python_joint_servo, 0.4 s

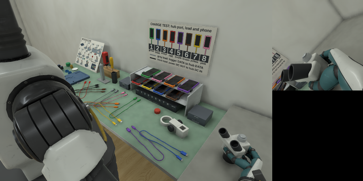R joints 11 39 75 123 -36 -2, 563 -335 892, 45 89 -11, 89 -45 0, 64, tips 15 10 125, 20 89 126, 3 89 125, -13 88 122, -27 85 110. Torso joints 359. Base. Camera 4 -440 1442, 51 68 -52, 78 -62 -4
arm.servo_j([0.194, 0.672, 1.303, 2.155, -0.622, -0.033])
arm.gripper.move(0.064)
arm.move_thumb(0.015, 0.010, 0.125)
arm.move_index(0.020, 0.089, 0.126)
arm.move_middle(0.003, 0.089, 0.125)
arm.move_ring(-0.013, 0.088, 0.122)
arm.move_little(-0.027, 0.085, 0.110)
torso.move(0.359)
base.move(0.000, 0.000, 0.000)

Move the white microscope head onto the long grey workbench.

arm.servo_j([0.198, 0.668, 1.288, 2.156, -0.629, -0.041])
arm.gripper.move(0.049)
arm.move_thumb(0.021, 0.044, 0.117)
arm.move_index(0.021, 0.074, 0.125)
arm.move_middle(0.004, 0.074, 0.123)
arm.move_ring(-0.012, 0.084, 0.122)
arm.move_little(-0.028, 0.086, 0.109)
